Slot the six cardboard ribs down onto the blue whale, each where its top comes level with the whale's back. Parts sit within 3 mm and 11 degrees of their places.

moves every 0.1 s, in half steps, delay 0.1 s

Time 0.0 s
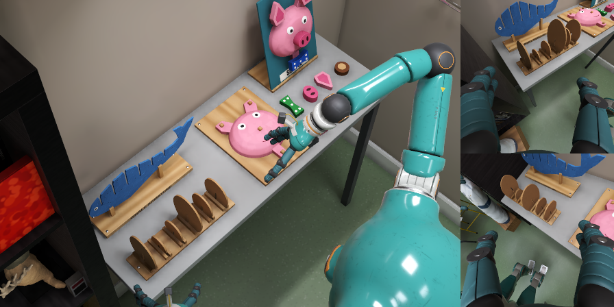C556 R530871500435575488507522597126t500425646i512574647m488574647e634823543 L467893414483557580598509515126t500575645i512426647m488426647e514906321

hold
B500499500
B500495500
B500490500
B500485500
B500481500
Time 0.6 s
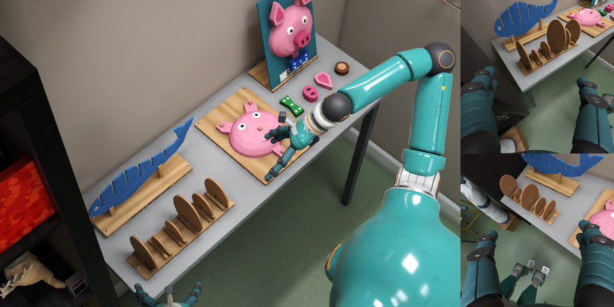C556 R531871502435575488507522597126t500425646i512574647m488574647e635823545 L468893416483557581598509515126t500575645i512426647m488426647e515906323

B500477500
B500473500
B500470500
B500467500
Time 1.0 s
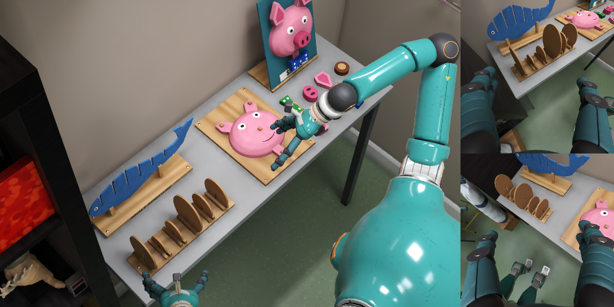C556 R535871510435575488507522597126t500425646i512574647m488574647e639823553 L472893425483557581598509515126t500575645i512426647m488426647e520906332

B500465501
B500463501
B500463500
B500463500
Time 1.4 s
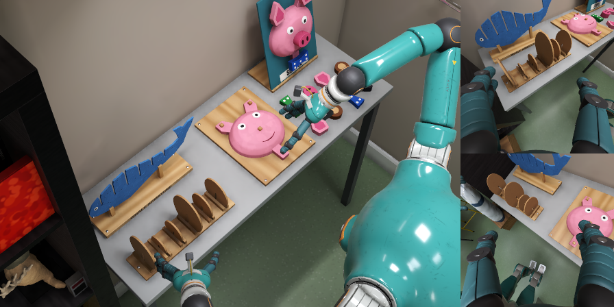C556 R542871524435575488507522597126t500425646i512574647m488574647e646823567 L479893438483557580598509515126t500575645i512426647m488426647e527906345

B500463500
B500464500
B500466500
B500469500
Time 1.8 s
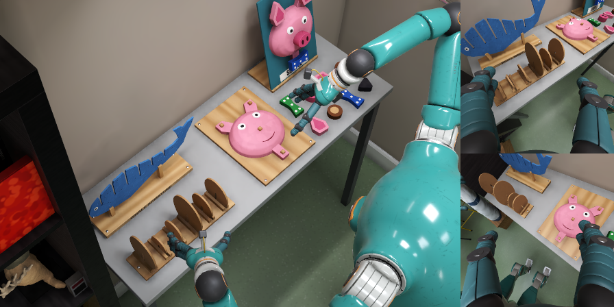C556 R549871539435575488507522597126t500425646i512574647m488574647e653823581 L486893453483557580598509515126t500575645i512426647m488426647e534906360

B500472500
B500475500
B500479501
B500483501
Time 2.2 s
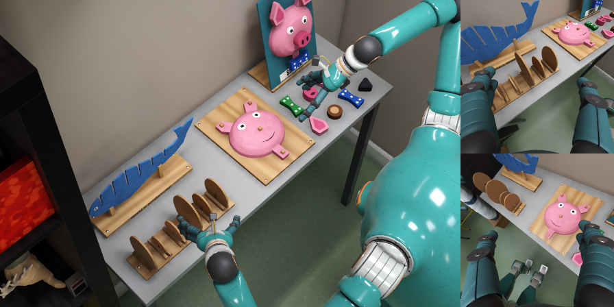C556 R555871550435575488507522597126t500425646i512574647m488574647e658823592 L491893464482557580598509515126t500575645i512426647m488426647e539906371

B500487500
B500493500
hold
hold
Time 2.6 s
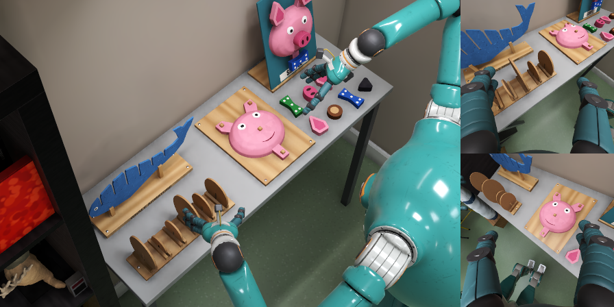C556 R557871555435575488507522597126t500425646i512574647m488574647e661823598 L494893469482557580598509515126t500575645i512426647m488426647e542906376

hold
hold
hold
hold
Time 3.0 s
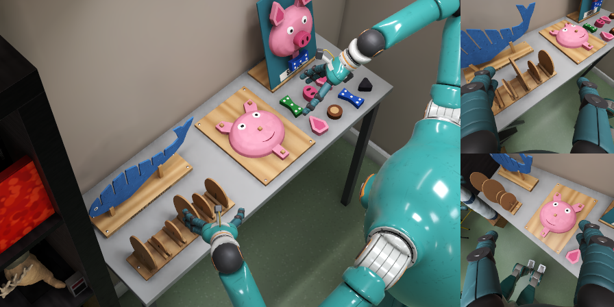C556 R557871554435575488507522597126t500425646i512574647m488574647e661823597 L494893468482557580598509515126t500575645i512426647m488426647e542906376

hold
L502504512499494498500t500495500i500505500m500505500
L505510527496486497500t500488500i500512500m500512500
L509516538494478497500t500488500i500512500m500512500
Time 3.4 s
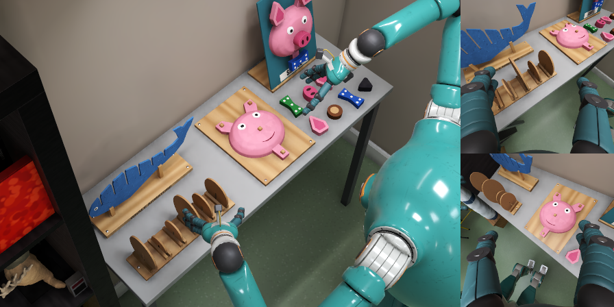C556 R557871554435575488507522597126t500425646i512574647m488574647e661823597 L494894469481557580598508517126t500574646i512427647m488427647e541906376

L509518543493472495500t500490500i500511500m500511500
L512520545490470494500t500493500i500511500m500511500
L515520546490468494500t500494500i500511500m500511500
L517520545492468493500t500494500i500511500m500511500
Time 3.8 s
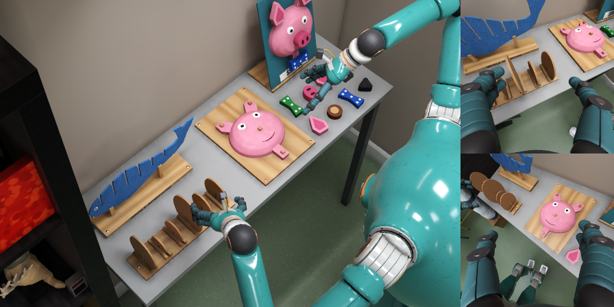C556 R557871554435575488507522597126t500425646i512574647m488574647e661823597 L495898478469562572593506535102t500561646i512442647m488442647e537903379

L519520544492468493500t500494500i500511500m500511500
L518520543491468491500t500493500i500511500m500511500
L518520543492466493500t500492500i500511500m500511500
L522518538490468494500t500492500i500512500m500512500
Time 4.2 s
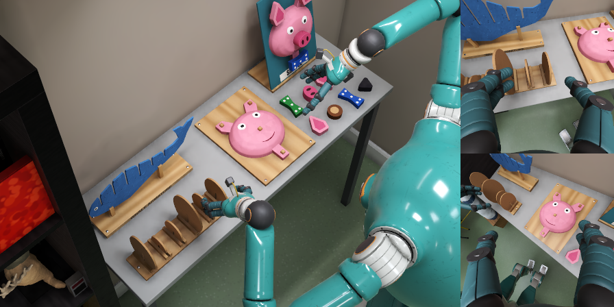C556 R557871554435575488507522597126t500425646i512574647m488574647e661823597 L499902488457569558583505556082t500554646i512455647m488455647e529902390

L526516529490472494500t500491500i500512500m500512500
L526514520493478495500t500491500i500512500m500512500
L520510512496484497500t500491500i500512500m500512500e486494534
L512506505t500489500i500513500m500513500e490484512
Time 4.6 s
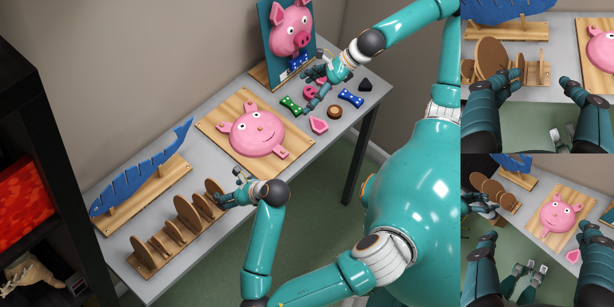C556 R557871555435575488507522597126t500425646i512574647m488574647e661823597 L504906494448574544569505572058t500544646i512468647m488468647e522902405

Lt500488500i500513500m500513500e494482497
Lt500488500i500506500m500506500
Lt500487499i500506499m500506499
Lt500487499
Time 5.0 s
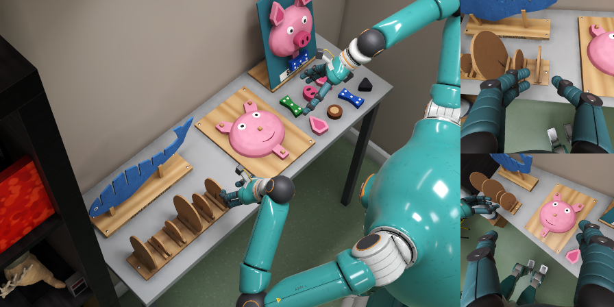C556 R557871554435575488507522597126t500425646i512574647m488574647e661823597 L505907494447574541566506575032t500531646i512481647m488481647e521899406

Lt500496499i500505499m500505499
Lt500487495i500512496m500512496
Lt500497500i500501500m500501500
L499502503t500489497i500506498m500506498
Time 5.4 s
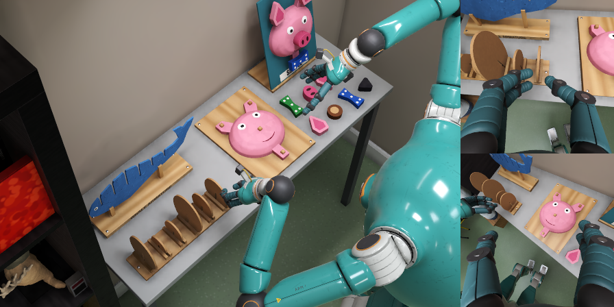C556 R557871555435575488507522597126t500425646i512574647m488574647e661823597 L505907494447574541567506574016t500520645i512487646m488487646e521899406

L491512509t500503502i500496502m500496502
L483522516500498500500t500502502i500495502m500495502
L480530517
L479530520t500501501i500497501m500497501
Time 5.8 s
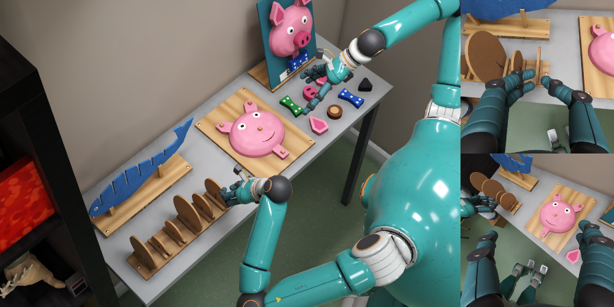C556 R557871554435575488507522597126t500425646i512574647m488574647e661823597 L503909496447574541566506575011t500516644i512488646m488488646e521900407

L482528518499500503500
L485522515
L492514506500500500500
hold
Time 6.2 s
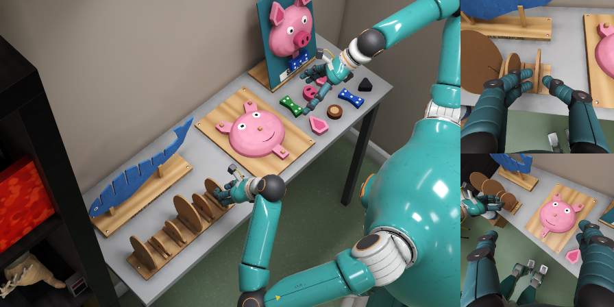C556 R557871555435575488507522597126t500425646i512574647m488574647e661823597 L499915500446574541566507575015t500517645i512485647m488485647e522903409

L500500500
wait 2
Lt500495500i500505500m500505500
L500502500
Lt500495500i500506500m500506500
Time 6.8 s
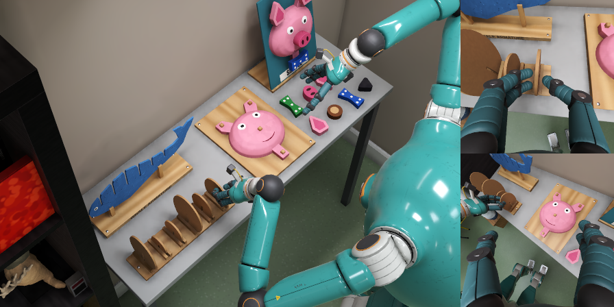C556 R557871555435575488507522597126t500425646i512574647m488574647e661823597 L499915500447574541566506575014t500516645i512485647m488485647e522903409

Lt500495500i500506500m500506500
Lt500495500i500506500m500506500
Lt500499500i500503500m500503500
Lt500488494i500509495m500510495
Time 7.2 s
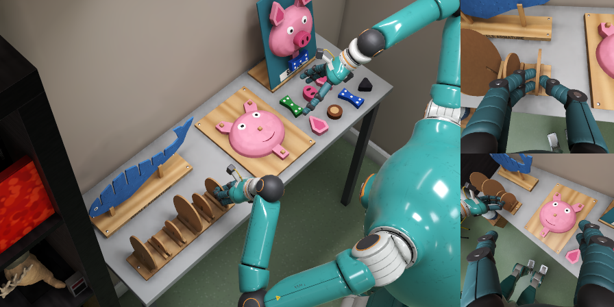C556 R557871555435575488507522597126t500425646i512574647m488574647e661823597 L499916500447574541566506575002t500511646i512491647m488491647e522903409

L497496499t500476485i500518489m500519489
L497478499t500468478i500525485m500525485
L496456502i500524486
L489432513t500470480i500525486m500525486
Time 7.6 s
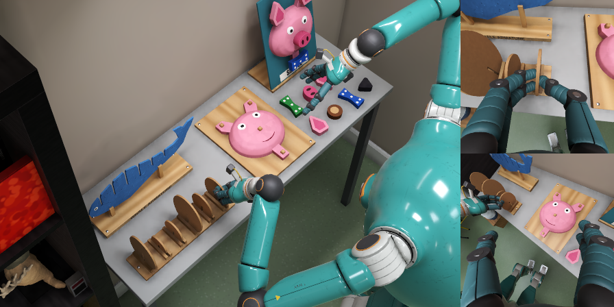C556 R557871555435575488507522597126t500425646i512574647m488574647e661823597 L499914500447574541566506575000t500509644i512493646m488493646e522902409

L475418522
L451418528
L431428527
L416436517501500502500
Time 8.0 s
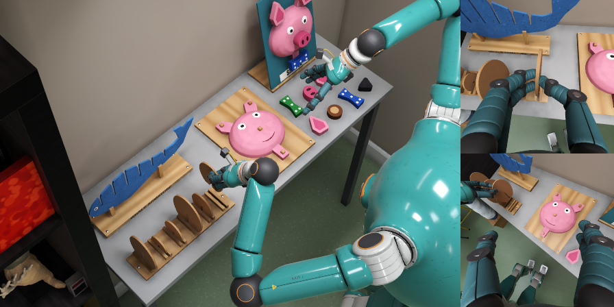C556 R557871555435575488507522597126t500425646i512574647m488574647e661823597 L493898504447574541566506575000t500508644i512493646m488493646e517893416

L409442507e490464519
L405446500e491466518
L405450500e491462518
L403450496e491458523
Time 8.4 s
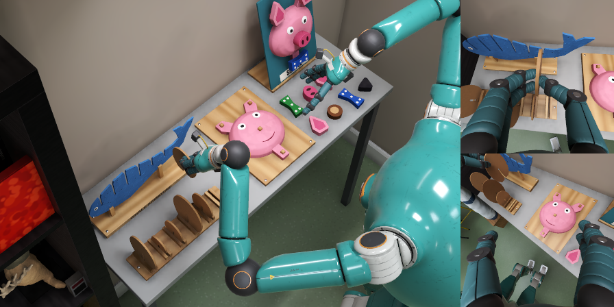C556 R557871554435575488507522597126t500425646i512574647m488574647e661823597 L474885506447574541566506575000t500508644i512493646m488493646e514884421

L403452496
L405462500
L410476504
L434500507
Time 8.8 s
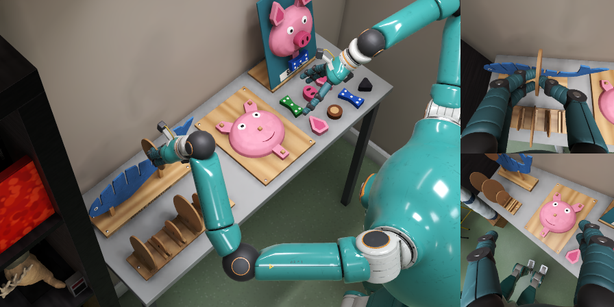C556 R557871554435575488507522597126t500425646i512574647m488574647e661823597 L453875506447574541566506575000t500508644i512493646m488493646e512875427

L460516510
L481516507
hold
hold
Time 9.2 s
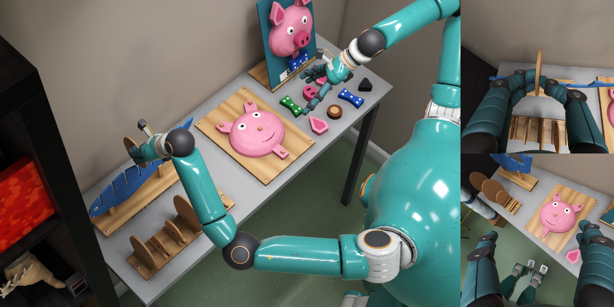C556 R557871555435575488507522597126t500425646i512574647m488574647e661823597 L443876508447574541566506575000t500508644i512493646m488493646e512872432

L500500500
hold
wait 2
L502510499498498501500
L502518499498496501500
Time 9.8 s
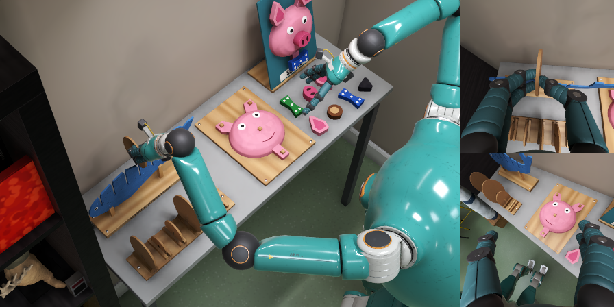C556 R557871555435575488507522597126t500425646i512574647m488574647e661823597 L443876508447574541566506575000t500508644i512493646m488493646e512872432

L502528499
L502536499
L500550500
L501556502
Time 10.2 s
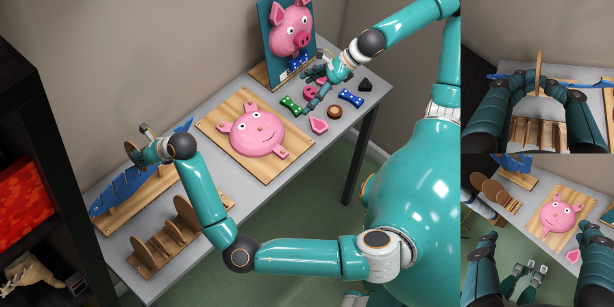C556 R557871555435575488507522597126t500425646i512574647m488574647e661823597 L443882508446574540565507576000t500508644i512493646m488493646e512875431

L501554502e505538493
L500548500
L502550499
L502552499
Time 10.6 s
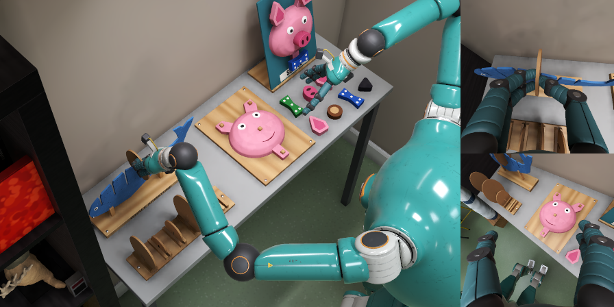C556 R557871555435575488507522597126t500425646i512574647m488574647e661823598 L443894508446574540565507576000t500508644i512493646m488493646e513883429

L500548500
L500538500
L500530500
L500520500
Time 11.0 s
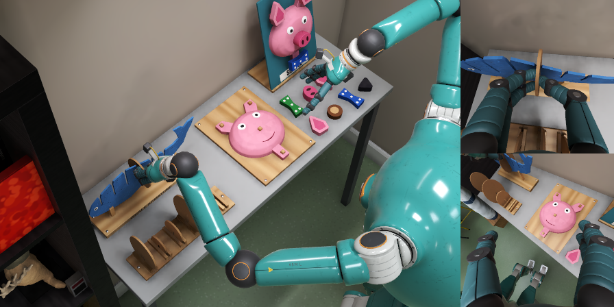C556 R557871555435575488507522597126t500425646i512574647m488574647e661823597 L443903508445574540565507576000t500508644i512493646m488493646e514888427

L500512500
Lt500471481m500526485
L500506500498500501500
hold
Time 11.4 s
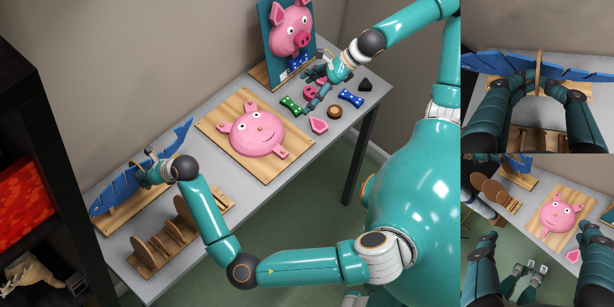C556 R557871554435575488507522597126t500425646i512574647m488574647e661823597 L443906508445574540565507576000t500508644i512493646m488493646e515889426

hold
L500504500t500477487i500519490m500520489
L500502500t500492496i500507497m500507497
Lt500501500i500499500m500499500
Lt500502500i500498500m500498500
L500502500t500503500i500497500m500497500
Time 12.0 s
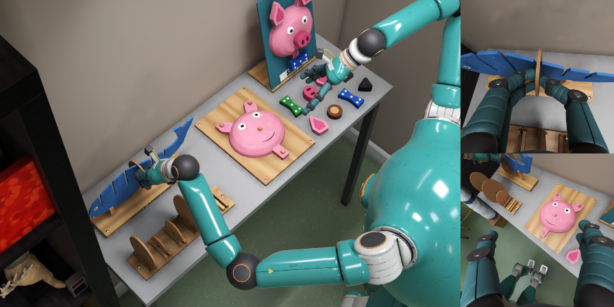C556 R557871554435575488507522597126t500425646i512574647m488574647e661823597 L443906508445573539564508576002t500510645i512491646m488492647e515889426

L502498499t500504500i500496500m500496500
L511484490t500506500i500494500m500494500
L523468479t500504501
L543460462499500498500i500497500
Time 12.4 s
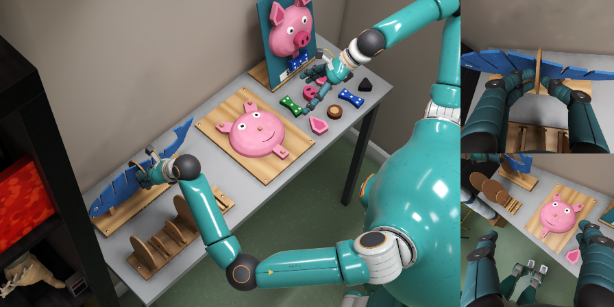C556 R557871555435575488507522597126t500425646i512574647m488574647e661823598 L445904506445574539565508576011t500515645i512487646m488487647e515889425

L561460448498500496500e505496445
L574474439497500495500e510504434
L579490436497502495500e516506426
L584500436497502495500e520506422
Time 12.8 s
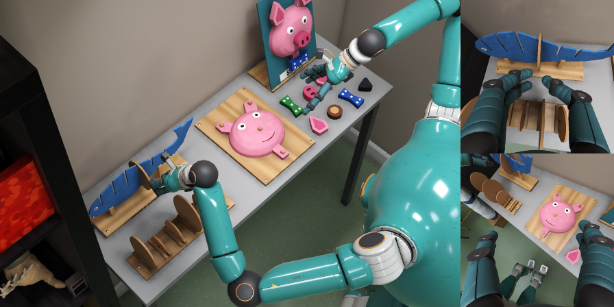C556 R557871555435575488507522597126t500425646i512574647m488574647e661823597 L459897495446575538565508576014t500516645i512485646m488485647e516888414

L586502435e524504424
L584510436497500495500
L578514441496502493500
L549530465
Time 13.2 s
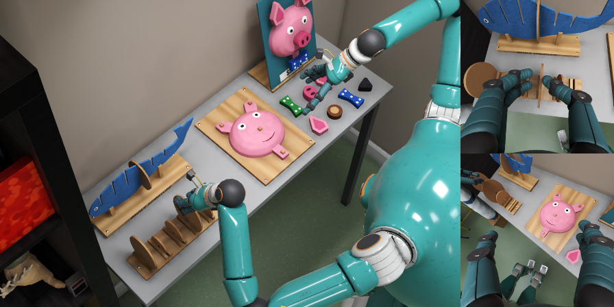C556 R557871554435575488507522597126t500425646i512574647m488574647e661824598 L477898481448577537565507575014t500516645i512485646m488485647e521889397

L518544491497500495500
L495542507
L489532513
L493518508
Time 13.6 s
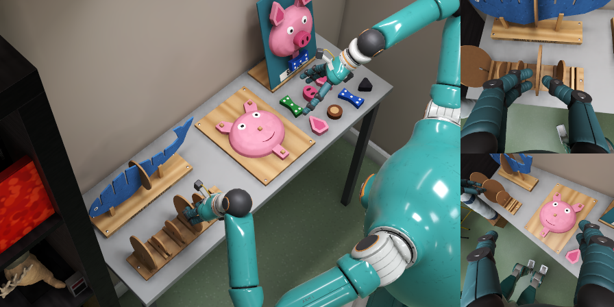C556 R557871555435575488507522597126t500425646i512574647m488574647e661823598 L480906479451579536566507575014t500516645i512485646m488485647e524892392

L497506504
hold
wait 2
L498500501500502500500t500495500i500504500m500505500
L498498501
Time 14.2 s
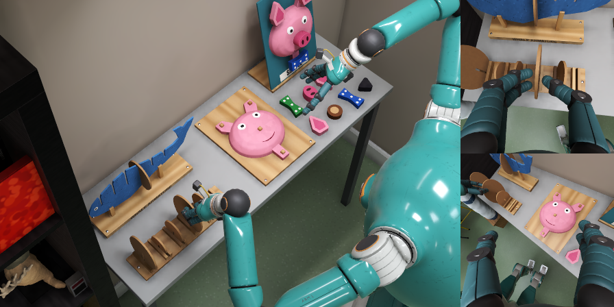C556 R557871555435575488507522597126t500425646i512574647m488574647e661823598 L479908480451579536566507575014t500516645i512485646m488485647e524893393

Lt500495500i500504500m500505500
Lt500495500i500505500m500505500
Lt500495500i500505500m500505500
Lt500495500i500505500m500505500
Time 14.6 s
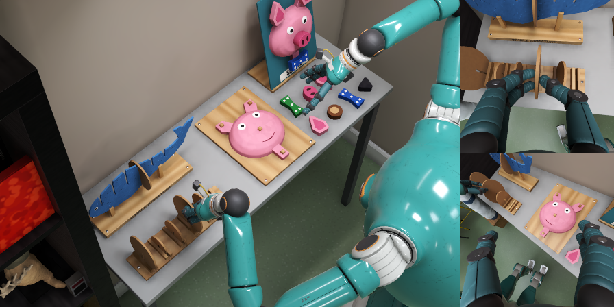C556 R557871555435575488507522597126t500425646i512574647m488574647e661823598 L479907480451579537567507574004t500511646i512489646m488490647e524893393

Lt500494497i500504498m500505498
L500498500t500482490i500513493m500514493
L500480500t500471481i500522488m500523487
L498458501t500469478i500525486m500525485
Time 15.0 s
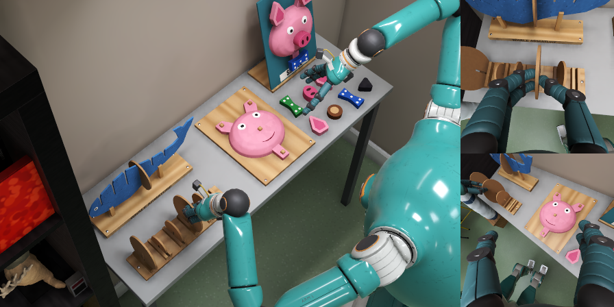C556 R557871555435575488507522597126t500425646i512574647m488574647e661823598 L479907480451579537567507574000t500509646i512491646m488492647e524893393

L491434509t500469479m500526485
L482418516
L466414527t500470480i500525486e471462556
L451418532
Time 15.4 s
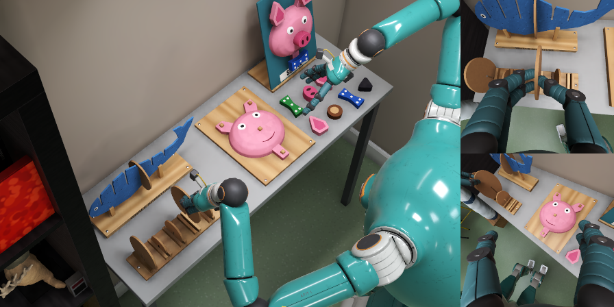C556 R557871554435575488507522597126t500425646i512574647m488574647e661823598 L477894482451579537566506574000t500507644i512491646m488492646e520886397

L439422530
L431426520
L428426513499498503500
L425430512
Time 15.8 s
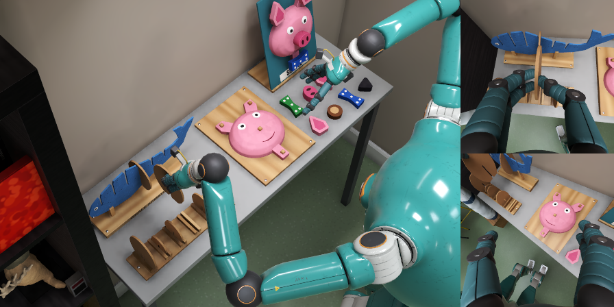C556 R557871555435575488507522597126t500425646i512574647m488574647e661823597 L465877488452579537567506574000t500507644i512492646m488492646e514876410

L421436517
L419446522
L419468531
L424492540
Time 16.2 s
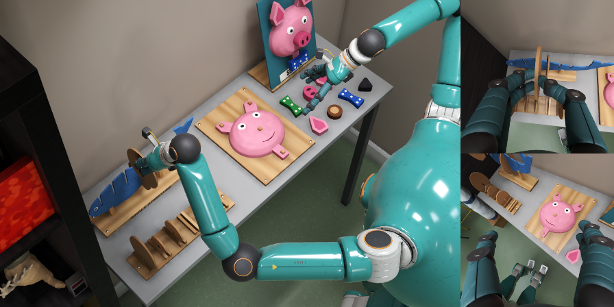C556 R557871555435575488507522597126t500425646i512574647m488574647e661823597 L448863491452580536567506574000t500507644i512492646m488492646e512864423

L444508536
L466512527
L482510514501498502500
hold
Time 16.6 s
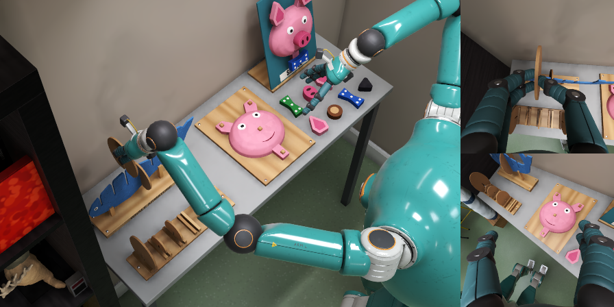C556 R557871555435575488507522597126t500425646i512574647m488574647e661823597 L436863499452580536567506574000t500507644i512492646m488492646e513857436

hold
hold
hold
L498508501500502504500
L499520503499502507500
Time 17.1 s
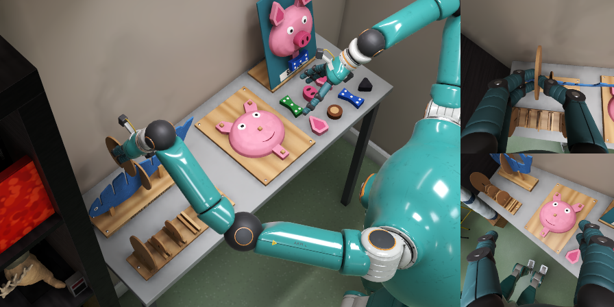C556 R557871555435575488507522597126t500425646i512574647m488574647e661823597 L436864499451579536566506575000t500507644i512492646m488492646e513857437

L499532503500502504500
L501542502
L501554502e498544488
L500562500
